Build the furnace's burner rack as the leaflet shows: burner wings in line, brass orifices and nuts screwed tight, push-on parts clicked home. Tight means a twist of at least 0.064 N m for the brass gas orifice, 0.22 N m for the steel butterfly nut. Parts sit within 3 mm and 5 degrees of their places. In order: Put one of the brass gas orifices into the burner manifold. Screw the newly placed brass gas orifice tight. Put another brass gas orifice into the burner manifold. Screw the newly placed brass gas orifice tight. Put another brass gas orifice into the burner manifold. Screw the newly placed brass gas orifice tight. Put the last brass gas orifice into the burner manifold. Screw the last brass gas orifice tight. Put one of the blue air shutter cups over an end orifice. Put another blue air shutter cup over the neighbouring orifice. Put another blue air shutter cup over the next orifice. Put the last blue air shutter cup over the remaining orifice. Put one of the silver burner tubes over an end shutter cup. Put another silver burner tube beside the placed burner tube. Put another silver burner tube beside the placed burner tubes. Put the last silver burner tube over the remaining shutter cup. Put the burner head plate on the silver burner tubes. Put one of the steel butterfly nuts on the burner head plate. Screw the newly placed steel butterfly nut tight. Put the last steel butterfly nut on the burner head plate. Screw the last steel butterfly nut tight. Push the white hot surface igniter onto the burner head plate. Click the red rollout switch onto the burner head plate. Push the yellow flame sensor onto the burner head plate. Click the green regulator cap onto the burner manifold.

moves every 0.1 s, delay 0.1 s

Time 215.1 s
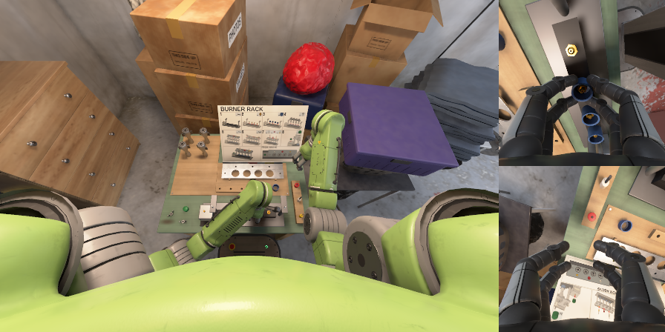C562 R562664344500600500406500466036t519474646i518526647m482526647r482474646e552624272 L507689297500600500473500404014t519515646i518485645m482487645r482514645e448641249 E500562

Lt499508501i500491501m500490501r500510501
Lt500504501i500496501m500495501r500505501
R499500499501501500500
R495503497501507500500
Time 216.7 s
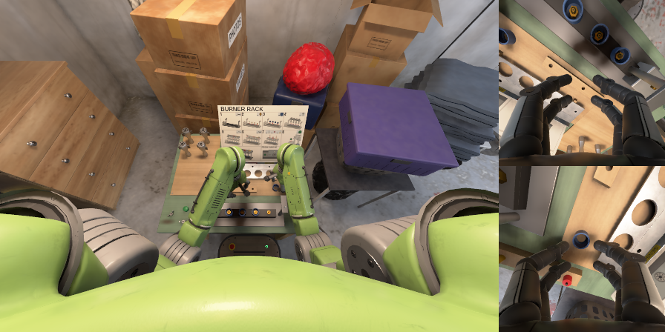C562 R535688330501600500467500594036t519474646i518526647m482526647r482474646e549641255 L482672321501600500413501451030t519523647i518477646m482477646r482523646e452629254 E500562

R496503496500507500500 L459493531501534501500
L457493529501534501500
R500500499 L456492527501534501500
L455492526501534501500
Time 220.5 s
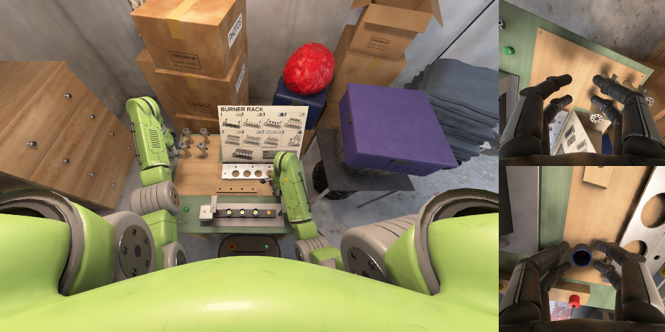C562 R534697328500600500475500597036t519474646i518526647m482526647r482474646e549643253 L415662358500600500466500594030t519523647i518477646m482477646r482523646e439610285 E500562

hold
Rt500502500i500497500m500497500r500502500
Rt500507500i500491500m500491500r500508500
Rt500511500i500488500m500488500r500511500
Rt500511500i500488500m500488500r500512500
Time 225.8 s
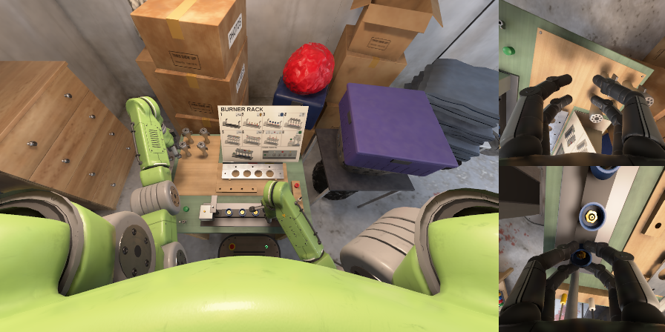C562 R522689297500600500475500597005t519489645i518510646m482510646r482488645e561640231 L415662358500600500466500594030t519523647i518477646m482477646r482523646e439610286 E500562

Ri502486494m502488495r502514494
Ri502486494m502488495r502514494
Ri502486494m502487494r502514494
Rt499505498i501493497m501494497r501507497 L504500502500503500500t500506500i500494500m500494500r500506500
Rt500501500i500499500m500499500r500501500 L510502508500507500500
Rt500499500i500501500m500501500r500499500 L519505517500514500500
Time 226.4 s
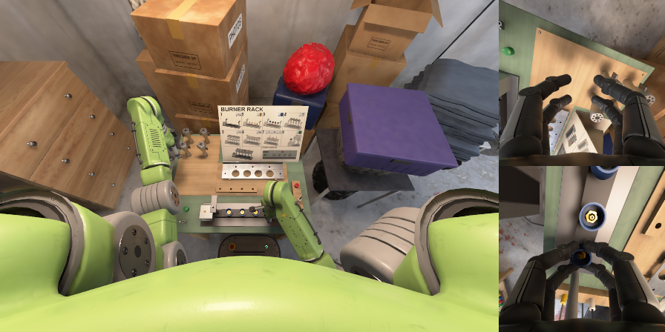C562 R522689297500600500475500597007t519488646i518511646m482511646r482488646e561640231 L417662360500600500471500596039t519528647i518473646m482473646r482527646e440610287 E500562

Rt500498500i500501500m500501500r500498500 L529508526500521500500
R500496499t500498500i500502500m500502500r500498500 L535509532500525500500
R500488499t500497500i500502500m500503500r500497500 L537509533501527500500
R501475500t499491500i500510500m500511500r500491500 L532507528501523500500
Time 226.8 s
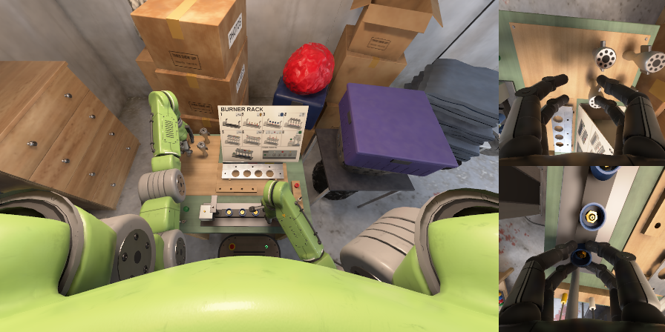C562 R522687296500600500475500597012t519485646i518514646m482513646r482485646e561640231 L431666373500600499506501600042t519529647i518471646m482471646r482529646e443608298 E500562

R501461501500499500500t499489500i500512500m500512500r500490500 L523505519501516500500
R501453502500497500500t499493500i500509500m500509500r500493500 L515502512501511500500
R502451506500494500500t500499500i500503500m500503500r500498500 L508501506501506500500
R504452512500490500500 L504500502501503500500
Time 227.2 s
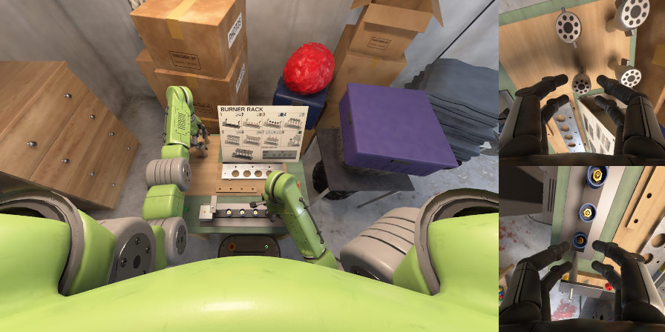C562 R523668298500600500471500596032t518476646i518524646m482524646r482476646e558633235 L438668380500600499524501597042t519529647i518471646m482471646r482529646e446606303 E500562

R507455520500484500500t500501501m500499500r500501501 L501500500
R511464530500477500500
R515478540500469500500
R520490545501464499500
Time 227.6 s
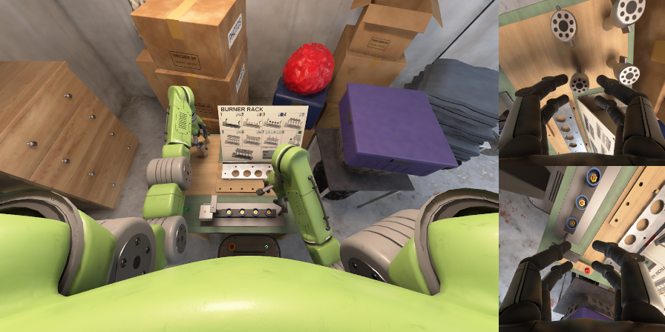C562 R528653311499600499440500580031t518477647i518524646m482523646r482477647e552618243 L438668380500600500525500597042t519529647i518471646m482471646r482529646e446606304 E500562

R524496546501461500500
R529499543501460500500e493496534
R535500539502459500500e497501532 Le500497500
R540500535502459500500e501499529 Le500497501
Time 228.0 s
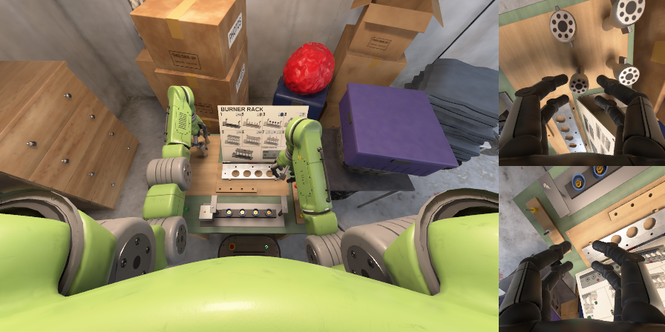C562 R540652329499600499405500532031t518477647i518524646m482523646r482477647e549614257 L438668380500600500525500597042t519529647i518471646m482471646r482529646e446606303 E500562

R543501530502460499500e504500528
R542508526502464499500e506503524
R538516522501469499500e507504519
R529521516501476499500e506505514
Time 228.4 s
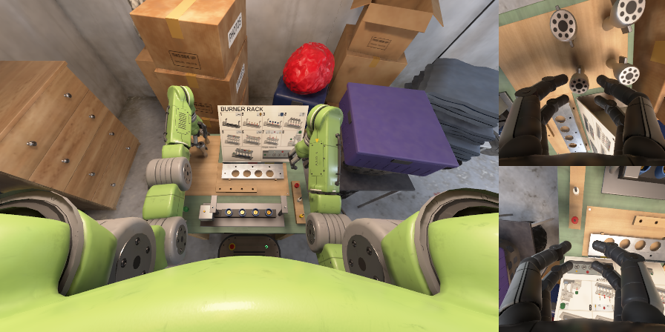C562 R558656341499600499402499478031t518477647i518523646m482523646r482477647e551614268 L438668380500600500525500597042t519529647i518471646m482471646r482529646e446606303 E500562

R516520509502486499500e503507506 Le500497501
R506516503502495499500e501507501
R501510500
R500506499501499500500 L500499499
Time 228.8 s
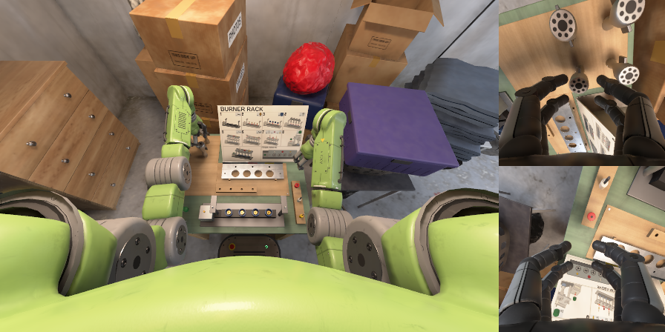C562 R562663344500600500406500466031t518477647i518523646m482523646r482477647e552616269 L438668380500600500525500597042t519529647i518471646m482471646r482529646e446605303 E500562

hold
hold
hold
hold
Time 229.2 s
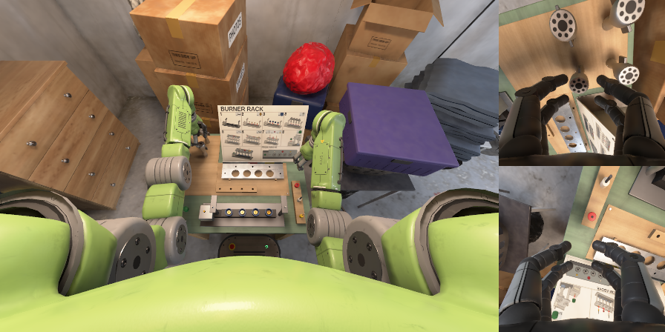C562 R562663344500600500406500465031t518477647i518523646m482523646r482477647e552616269 L438668380500600500525500597042t519529647i518471646m482471646r482529646e446605303 E500562

L501506496501501499500
L501512494
L501515494
L501514497
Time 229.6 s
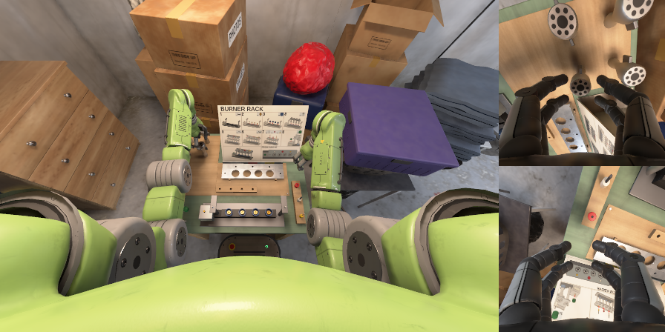C562 R562663344500600500406500465031t518477647i518523646m482523646r482477647e552616269 L439672379501600500526499597042t519529647i518471646m482471646r482529646e446608301 E500562

L500511499
L500506499
hold
hold
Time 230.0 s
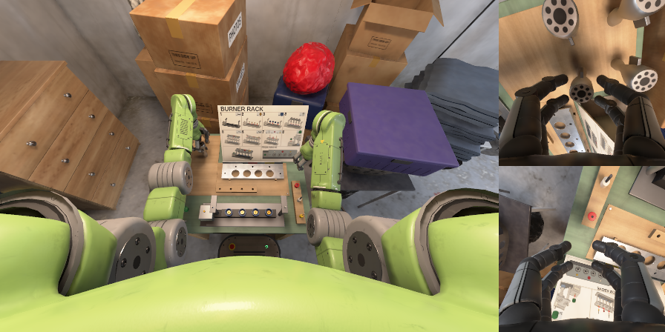C562 R562663344500600500406500465031t518477647i518523646m482523646r482477647e552616269 L439676378501600500526500597042t519529647i518471646m482471646r482529646e446609301 E500562

hold
L500499499
Lt500497500i500502500m500503500r500498500
Lt500492500i500508500m500508500r500492500
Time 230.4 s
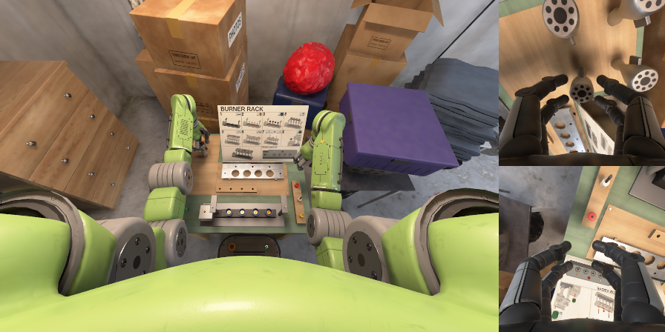C562 R562663344500600500406500465031t518477647i518523646m482523646r482477647e552616269 L439676379501600500526499597041t519529647i518472646m482472646r482529646e446609301 E500562

Lt500488500i500512500m500512500r500488500
Lt500488500i500512500m500512500r500488500
Lt500499500i500502500m500502500r500498500
Lt500495498i500508497m500508497r500492497
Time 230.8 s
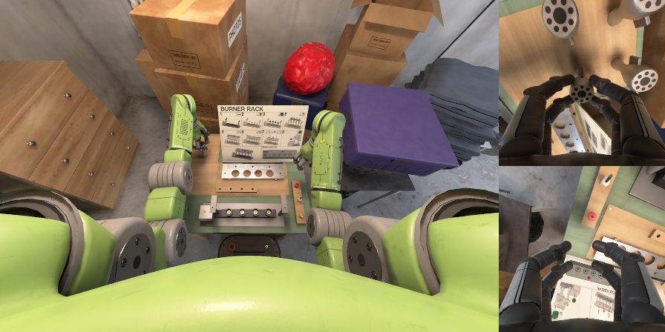C562 R562663344500600500406500465031t518477647i518523646m482523646r482477647e552616269 L439676379501600500526499597020t519517647i518482647m482482647r482518647e446609301 E500562

Lt500490496i500515494m500515494r500485494
Lt500486494i500519492m500519492r500481492
L500498499t500488495
L500491499
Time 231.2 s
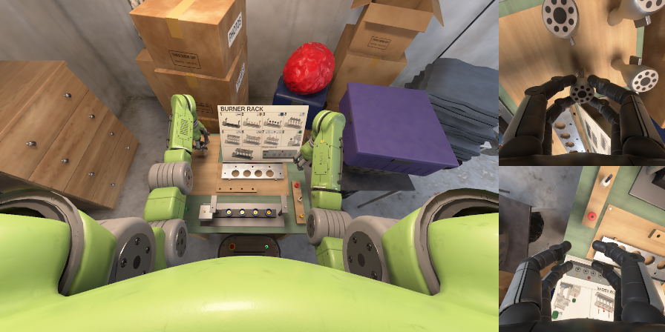C562 R562663344500600500406500465031t518477647i518523646m482523646r482477647e552616269 L439676378501600500526499597015t519515645i518485645m482484645r482516645e446609301 E500562

L501482498
L506472493500499500500
L513466486
L523471476500498500500
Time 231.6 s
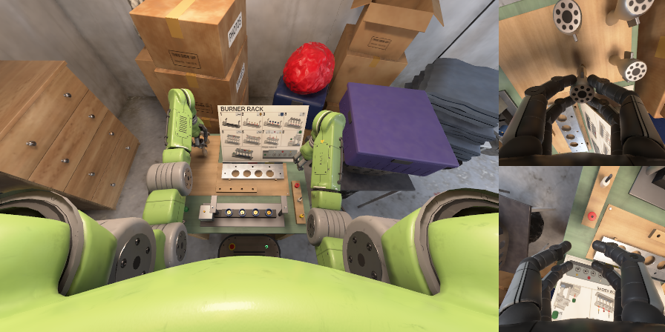C562 R562663344500600500406500465031t518477647i518523646m482523646r482477647e552616268 L442665376501600501525499597015t519515645i518485645m482485645r482516645e447606298 E500562

L532481467499497500500
L536490463499497500500
L536494463499497500500
L537496463499497500500
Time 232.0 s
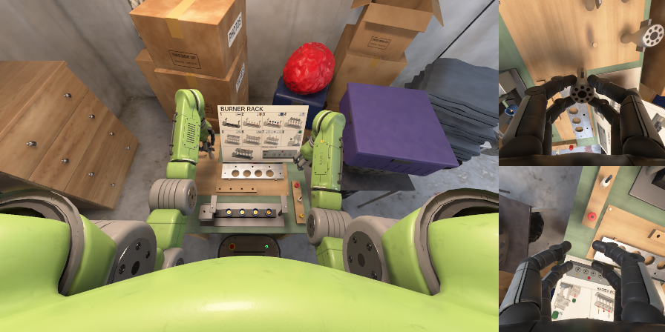C562 R562663344500600500406500465031t518477647i518523646m482523646r482477647e552616269 L456659361500600502521498598015t519515645i518485645m482485645r482516645e452608284 E500562

L537497463498497500500
L536498463498497500500
L537497463499497500500
L537497462499497500500
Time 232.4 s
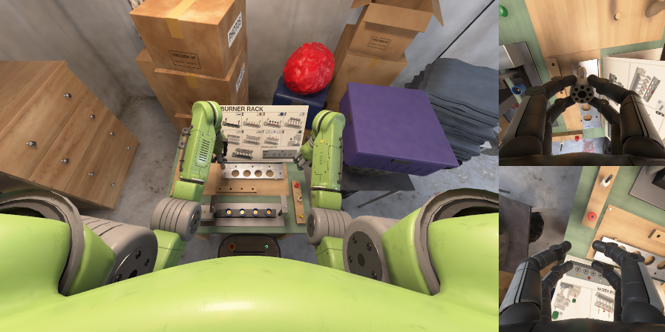C562 R562663344500600500406500465031t518477647i518523646m482523646r482477647e552616269 L472658346500600501516499599015t519515645i518485645m482485645r482516645e455610271 E500562

L537497462499497499500
L536497462499497499500
L536498462499497500500
L536497463499497500500
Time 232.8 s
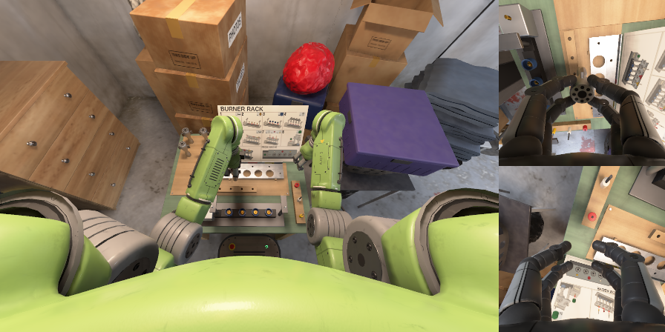C562 R562663344500600500406500465031t518477647i518523646m482523646r482477647e552616269 L488656330499600501512499599015t519515645i518485645m482485645r482516645e456612261 E500562

L537497463499497499500
L537497463499497499500
L537497462499497499500
L536497462499497500500
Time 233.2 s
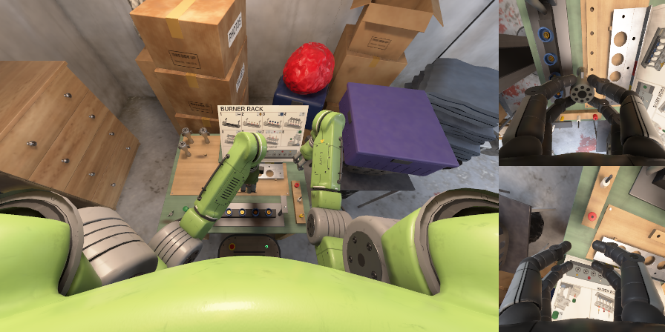C562 R562663344500600500406500465031t518477647i518523646m482523646r482477647e552616269 L504655314500600501507499600015t519515645i518485645m482485645r482516645e456613257 E500562

L535498463499497500500
L534501466499497499500
L530504469499497499500
L521507477
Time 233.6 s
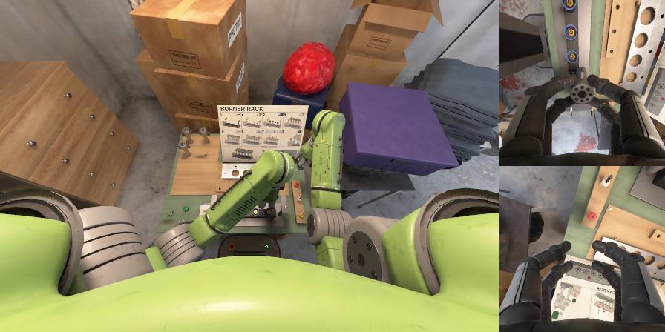C562 R562663344500600500406500465031t518477647i518523646m482523646r482477647e552616269 L518655300499600501503499600015t519515645i518485645m482485645r482516645e458615257 E500562

L512509486499499499500
Re500499500 L505508493e502511501
L502505497e501507500
L500503499
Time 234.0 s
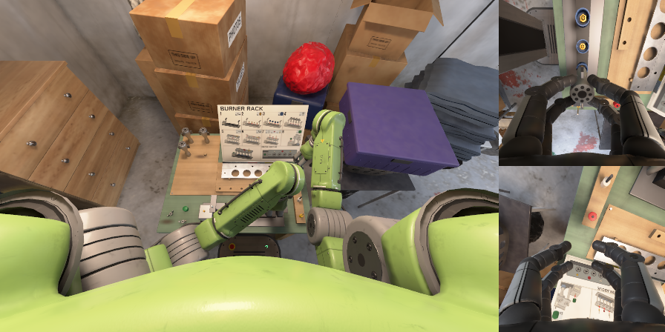C562 R562663344500600500406500465031t518477647i518523646m482523646r482477647e552615269 L522658296500600500502500600015t519515645i518485645m482485645r482516645e460618257 E500562

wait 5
Lt499489495i501516493m501516493r501483493
Li501516493m501516493r501483493
Lt499490496i501516493m501516493r501483493
Li501516493m501516493r501483493
Li501516493m501516493r501483493
Li501516494m501516494r501483493
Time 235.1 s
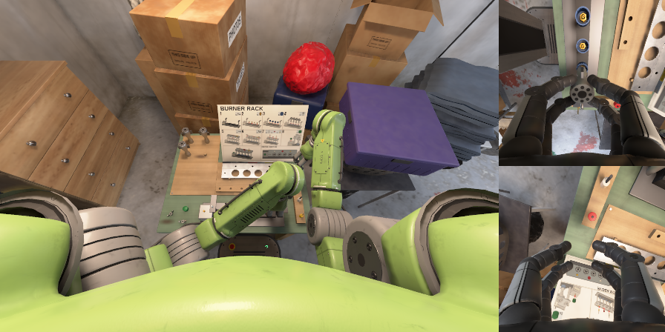C562 R562663344500600500406500465031t518477647i518523646m482523646r482477647e552615269 L522659296500600500502500600015t519515645i518485645m482485645r482516645e459618257 E500562

L499499498i501516494m501516494r501483493
L498499498i501516494m501516494r501483493
Li501516493m501516493r501483493
Li501516493m501517493r501483493
Li501516493m501516493r501483493
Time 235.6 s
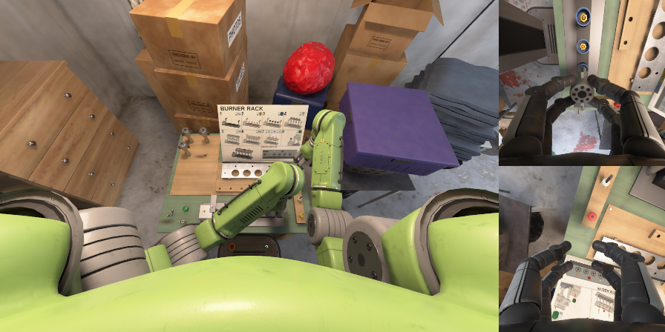C562 R562663344500600500406500465031t518477647i518523646m482523646r482477647e552615269 L522659296500600500502500600015t519515645i518485645m482485645r482516645e459618256 E500562

Li501516493m501516493r501483493
Li501516493m501516493r501483493
Li501516493m501516493r501483493
Li501516493m501516493r501483493
Li502516493m502516493r502483493
Lt499489496i502516494m502516494r502483493
Li502516494m502516494r502483493
Li502516493m502516493r502483493
L499501500501500500500i502516493m502516493r502483493
L499502500i502516493m502516493r502483493
L499503499501500499500i502516493m502516493r502483493
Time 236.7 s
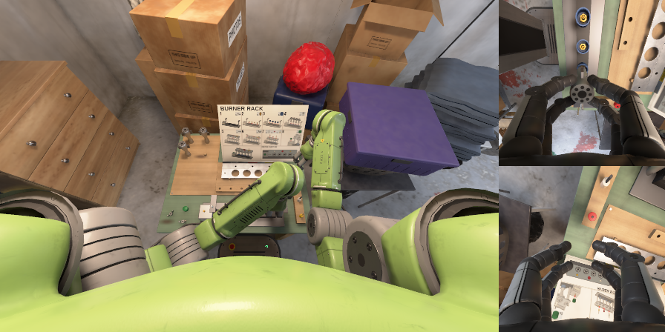C562 R562663344500600500406500465031t518477647i518523646m482523646r482477647e552615269 L522659296500600501502499600015t519515646i518485645m482485645r482516645e459618256 E500562

L500504499i502516493m502516493r502483493
L499505499i502516493m502516493r502483493
L499505499i502516493m502516493r502483493
L500505499i502516493m502516493r502483493
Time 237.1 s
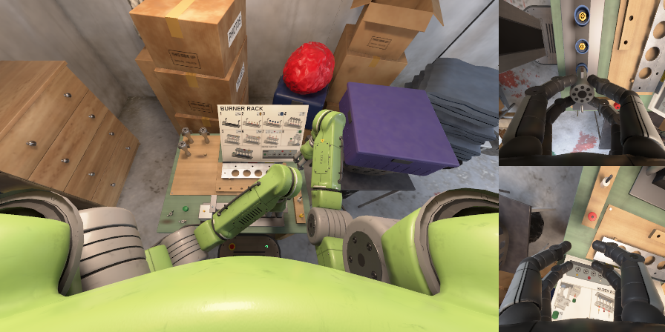C562 R562663344500600500406500465031t518477647i518523646m482523646r482477647e552615269 L522661296501600501502499600015t519515646i518485645m482485645r482516645e458620256 E500562

L500505499i502516493m502516493r502483493
L500504499i502516493m502516493r502483493
L499505499i502516493m502516493r502483493
L499505499i502516493m502516493r502483493
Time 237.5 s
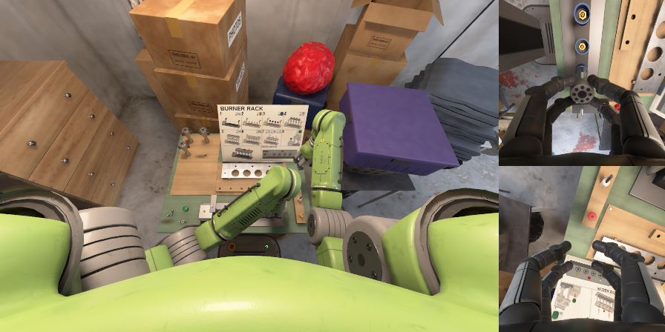C562 R562663344500600500406500465031t518477647i518523646m482523646r482477647e552615269 L522664296501600501502499600015t519515646i518485645m482485645r482516645e458622256 E500562

L499504500i502516493m502516493r502483493
L499504499i502516493m502516493r502483493
Li502516493m502516493r502483493
L500501499i502516493m502516493r502483493
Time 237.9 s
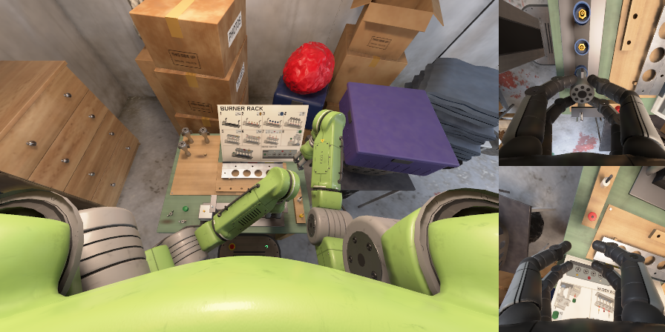C562 R562663344500600500406500465031t518477647i518523646m482523646r482477647e552615269 L522666296501600501502499600015t519515646i518485645m482485645r482516645e458623256 E500562

L500501499i502516493m502516493r502483493
Li502516493m502516493r502483493
Li502516493m502516493r502483493
Li502516493m502516493r502483493
Li502516493m502516493r502483493
Li502516494m502516494r502483493
L499501499t499494498i501508497m501508497r501491497
Lt500500499i500501500m500501500r500499500
